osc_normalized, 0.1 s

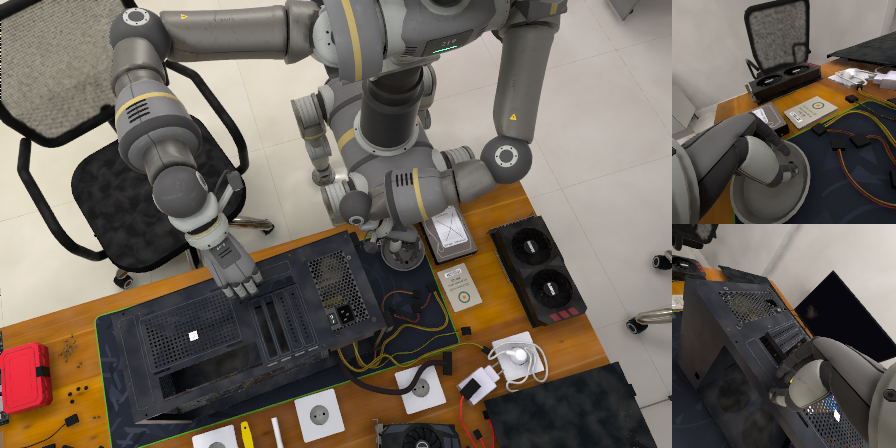R 505 -463 335, 0 0 -100, 94 34 0, 15, tips 13 26 104, 18 53 105, 3 54 105, -10 54 102, -23 57 92. L 486 -132 35, 45 -1 -89, -7 -100 -3, 6, tips 12 -26 104, 13 -52 105, 5 -37 63, -8 -34 56, -18 -33 50. Camera 772 -388 1163, -34 11 -93, 30 95 0

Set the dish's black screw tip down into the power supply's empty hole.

[0.000, 0.000, 0.000, 0.000, 0.000, 0.000, 0.46, 0.000, 0.000, 0.000, 0.000, 0.006, 0.002, 0.000, 0.000, 0.000, 0.000, 0.000, 0.000, 0.000, 0.000, 0.000, 0.002, 0.000, -0.005, 0.000, 0.000, 0.000, 0.86, 0.000, 0.000, 0.000, 0.000, 0.000, 0.000, 0.000, 0.000, 0.000, 0.000, 0.000, 0.000, 0.000, 0.000, 0.000]
